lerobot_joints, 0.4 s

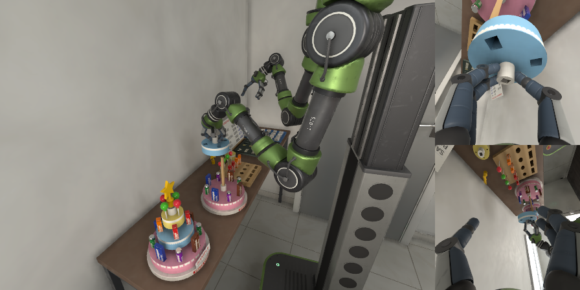R joints 57 16 131 -132 107 19, 409 -439 1262, 31 53 -79, -87 50 0, 100, tips 0 -59 146, 12 58 147, -12 58 147. L joints -28 4 124 -10 -81 -127, 495 -37 1142, 13 -48 -87, 96 28 -1, 20, tips 0 18 144, 12 -20 146, -12 -19 146. Torso joints 785. Base. Camera 172 773 1514, 32 -85 -42, -94 -34 -5
{"right_j1.pos": 56.8, "right_j2.pos": 15.5, "right_j3.pos": 130.6, "right_j4.pos": -131.7, "right_j5.pos": 107.4, "right_j6.pos": 19.1, "right_grip.pos": 79, "right_thumb_x.pos": 0.0, "right_thumb_y.pos": -58.9, "right_thumb_z.pos": 145.7, "right_index_x.pos": 11.5, "right_index_y.pos": 57.9, "right_index_z.pos": 146.7, "right_middle_x.pos": -11.5, "right_middle_y.pos": 57.9, "right_middle_z.pos": 146.7, "left_j1.pos": -28.3, "left_j2.pos": 4.3, "left_j3.pos": 123.8, "left_j4.pos": -10.2, "left_j5.pos": -81.3, "left_j6.pos": -127.4, "left_grip.pos": 16, "left_thumb_x.pos": 0.0, "left_thumb_y.pos": 17.7, "left_thumb_z.pos": 144.5, "left_index_x.pos": 11.5, "left_index_y.pos": -20.2, "left_index_z.pos": 146.1, "left_middle_x.pos": -11.5, "left_middle_y.pos": -18.6, "left_middle_z.pos": 146.4, "t1.pos": 785.5, "forward.pos": 0.0, "left.pos": 0.0, "turn_left.pos": 0.0}

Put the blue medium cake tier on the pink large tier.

{"right_j1.pos": 56.7, "right_j2.pos": 15.6, "right_j3.pos": 130.4, "right_j4.pos": -131.9, "right_j5.pos": 107.3, "right_j6.pos": 19.0, "right_grip.pos": 79, "right_thumb_x.pos": 0.0, "right_thumb_y.pos": -59.5, "right_thumb_z.pos": 145.7, "right_index_x.pos": 11.5, "right_index_y.pos": 57.5, "right_index_z.pos": 147.0, "right_middle_x.pos": -11.5, "right_middle_y.pos": 57.6, "right_middle_z.pos": 147.0, "left_j1.pos": -26.3, "left_j2.pos": -3.4, "left_j3.pos": 132.5, "left_j4.pos": -7.3, "left_j5.pos": -81.3, "left_j6.pos": -130.7, "left_grip.pos": 4, "left_thumb_x.pos": 0.0, "left_thumb_y.pos": 0.9, "left_thumb_z.pos": 137.5, "left_index_x.pos": 11.5, "left_index_y.pos": -7.2, "left_index_z.pos": 141.4, "left_middle_x.pos": -11.5, "left_middle_y.pos": -2.9, "left_middle_z.pos": 140.1, "t1.pos": 785.5, "forward.pos": 0.1, "left.pos": 0.0, "turn_left.pos": 0.0}
